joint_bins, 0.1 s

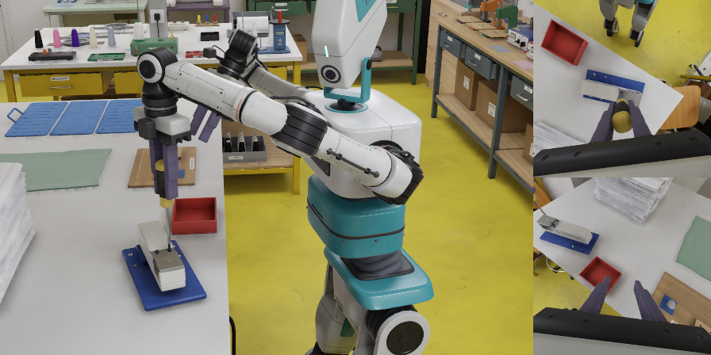R joints 108 65 -61 132 -80 98 53, 389 -216 201, 52 16 -84, 29 -96 0, 55. L joints 125 22 -101 64 -62 106 -110, 519 160 220, 1 0 -100, -47 88 -1, 29. Torso joints 397. Base. Camera 646 1449 791, -23 -89 -39, -97 26 -1

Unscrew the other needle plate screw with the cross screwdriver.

128 128 128 128 128 128 128 110 130 128 124 128 131 126 173 20 128 128 128 128
